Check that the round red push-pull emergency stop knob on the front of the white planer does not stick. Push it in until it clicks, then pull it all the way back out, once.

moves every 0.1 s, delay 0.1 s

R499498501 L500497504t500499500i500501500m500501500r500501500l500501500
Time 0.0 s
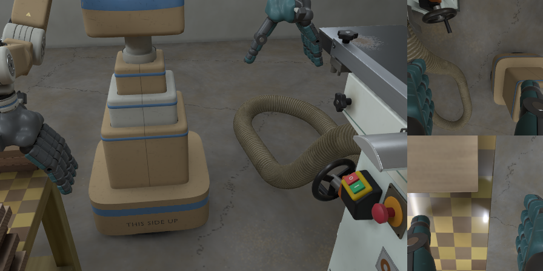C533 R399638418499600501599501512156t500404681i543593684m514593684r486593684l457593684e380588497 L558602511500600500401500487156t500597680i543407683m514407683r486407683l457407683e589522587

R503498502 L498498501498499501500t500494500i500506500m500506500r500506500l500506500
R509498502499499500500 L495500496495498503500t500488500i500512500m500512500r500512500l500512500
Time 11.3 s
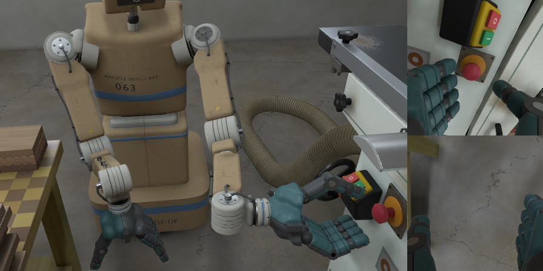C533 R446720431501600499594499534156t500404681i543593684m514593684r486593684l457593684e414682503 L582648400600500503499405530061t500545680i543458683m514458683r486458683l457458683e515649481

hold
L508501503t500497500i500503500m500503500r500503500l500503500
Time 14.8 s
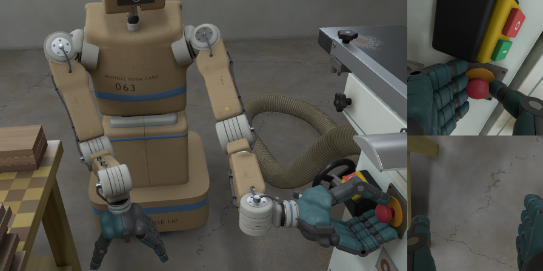C533 R446720431501600499594499534156t500404681i543593684m514593684r486593684l457593684e414682503 L598652402600500502499405530034t500537680i543477684m514477684r486477684l457477684e523650483

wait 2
L501495504
L497495503
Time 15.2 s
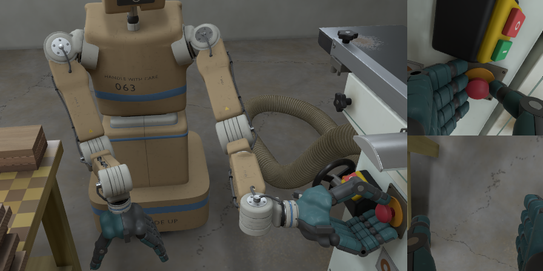C533 R446720431501600499594499534156t500404681i543593684m514593684r486593684l457593684e414682503 L598652402600500502499405530034t500537680i543477684m514477684r486477684l457477684e523650483

L494495503
L491495503
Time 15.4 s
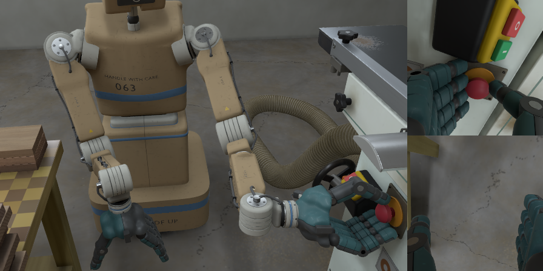C533 R446720431501600499594499534156t500404681i543593684m514593684r486593684l457593684e414682503 L597652402600500503499405530034t500537680i543477684m514477684r486477684l457477684e523650483

R499498501 L490495503
L491495503
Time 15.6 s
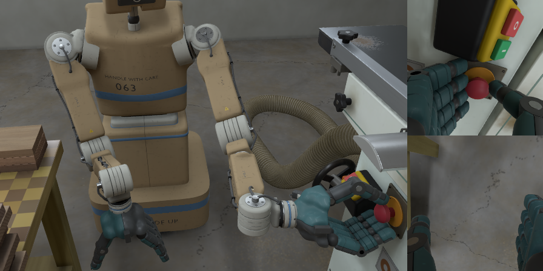C533 R446720431501600499594499534156t500404681i543593684m514593684r486593684l457593684e414682503 L597652402600500503499405530034t500537680i543477684m514477684r486477684l457477684e522650483

hold
L494495503499500499500
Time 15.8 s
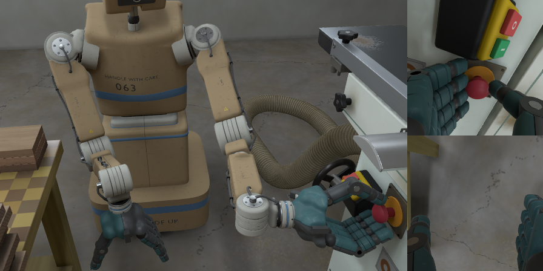C533 R446720431501600499594499534156t500404681i543593684m514593684r486593684l457593684e414682503 L595652402600500503499405530034t500537680i543477684m514477684r486477684l457477684e522650483

hold
hold
Lt500490497i500505498m500505498r500505498l500505498
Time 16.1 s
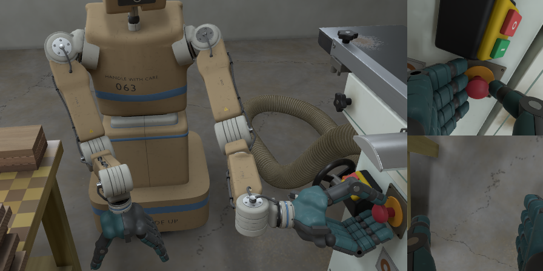C533 R446720431501600499594499534156t500404681i543593684m514593684r486593684l457593684e414682503 L595652402600500503499405530034t500537680i543477684m514477684r486477684l457477684e522650483

L495495503t500500499i500501500m500501500r500501500l500501500
L496495503t500501500i500499500m500499500r500499500l500499500
Lt500502500i500499500m500499500r500499500l500499500
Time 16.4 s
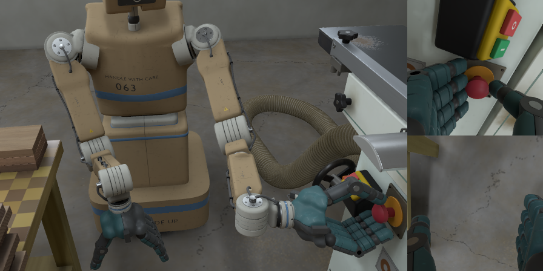C533 R446720431501600499594499534156t500404681i543593684m514593684r486593684l457593684e414682503 L595652402600500503499405530036t500538680i543475684m514475684r486475684l457475684e522650483

L495496503t500502500i500498499m500498499r500498499l500498499
L491497502t500503500i500498499m500498499r500498499l500498499
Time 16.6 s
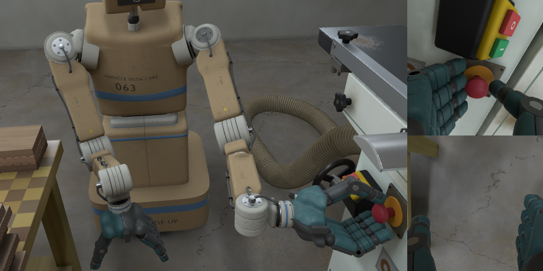C533 R446720431501600499594499534156t500404681i543593684m514593684r486593684l457593684e414682503 L595652402600500503499405530039t500538680i543474685m514474685r486473685l457474685e522650483

R499499501 L484497501t500508500i500489499m500490499r500491499l500490499
L480496500t500514500i500483499m500483499r500480499l500483499
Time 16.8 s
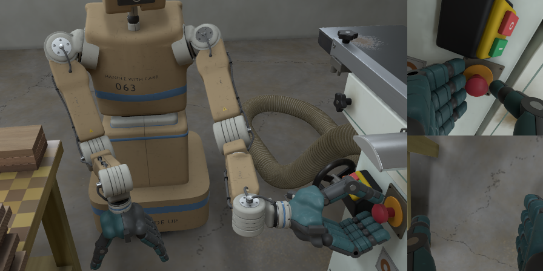C533 R446720431501600499594499534156t500404681i543593684m514593684r486593684l457593684e414682503 L593652402600499503499405530041t500540680i543472684m514472684r486472684l457472684e521650483

L477497500t500516501i500482500m500482500r500481500l500482500
L475498499t500512500i500487500m500487500l500487500
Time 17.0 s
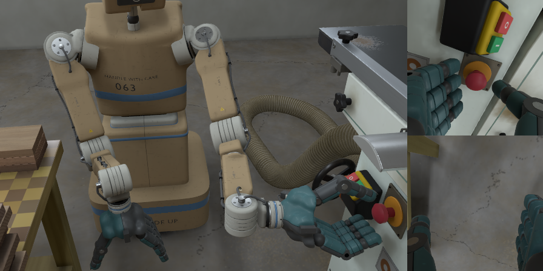C533 R446720431501600499594499534156t500404681i543593684m514593684r486593684l457593684e414682503 L588651401600499503499405530059t500546680i543461684m514461684r486461684l457461684e519650483

L479497500t500506500
L485496501t500501500
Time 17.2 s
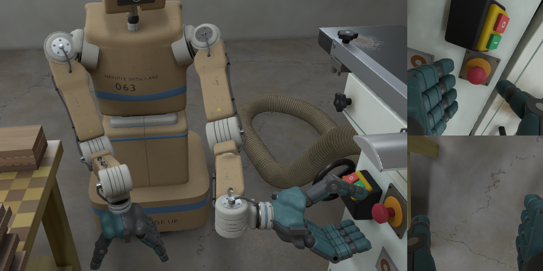C533 R446720431501600499594499534156t500404681i543593684m514593684r486593684l457593684e414682503 L583652401600500503499405530074t500553680i543453684m514453684r486453684l457453684e516650482

L492497502t500498500
hold
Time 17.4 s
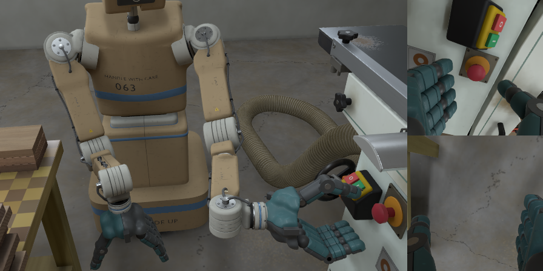C533 R446720431501600499594499534156t500404681i543593684m514593684r486593684l457593684e414682503 L580651400600499503499405530076t500554680i543452684m514452684r486452684l457452684e514650482

R500498500
hold
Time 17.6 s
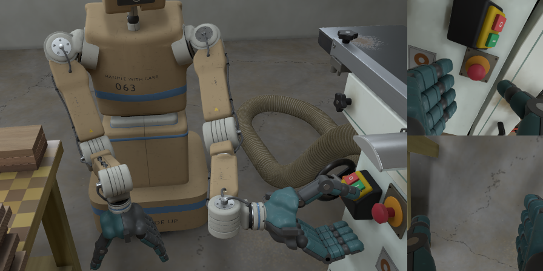C533 R446720431501600499594499534156t500404681i543593684m514593684r486593684l457593684e414682503 L580652400600499503499405530075t500553680i543452684m514452684r486452684l457452684e513650482

hold
R499498501
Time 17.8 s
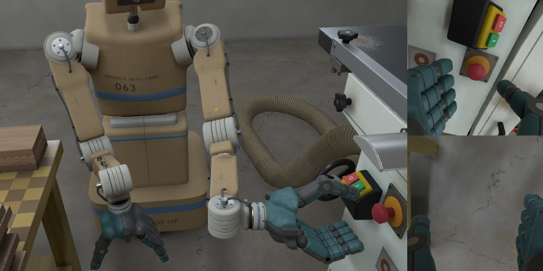C533 R446720431501600499594499534156t500404681i543593684m514593684r486593684l457593684e414682503 L580652400600499503499405530074t500552680i543452684m514452684r486452684l457452684e513650482

hold
hold
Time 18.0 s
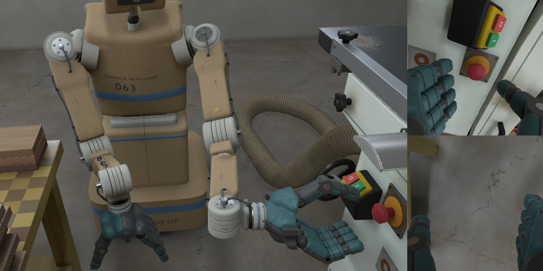C533 R446720431501600499594499534156t500404681i543593684m514593684r486593684l457593684e414682503 L580652400600499503499405530074t500552680i543452684m514452684r486452684l457452684e513650482

hold
hold
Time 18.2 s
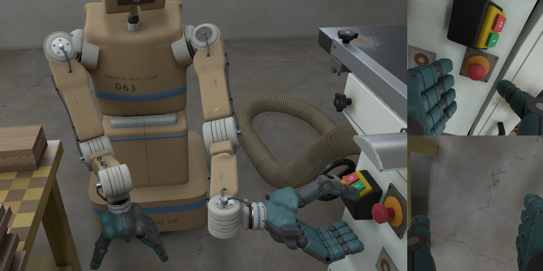C533 R446720431501600499594499534156t500404681i543593684m514593684r486593684l457593684e414682503 L580652400600499503499405530074t500552680i543452684m514452684r486452684l457452684e513650482

hold
hold
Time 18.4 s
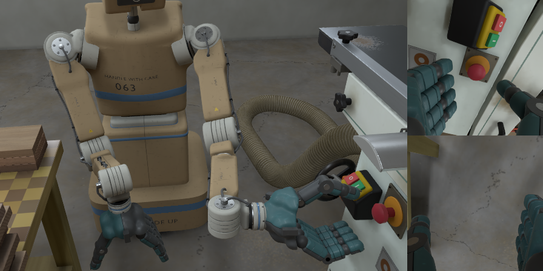C533 R446720431501600499594499534156t500404681i543593684m514593684r486593684l457593684e414682503 L580652400600499503499405530074t500552680i543452684m514452684r486452684l457452684e513650482

done
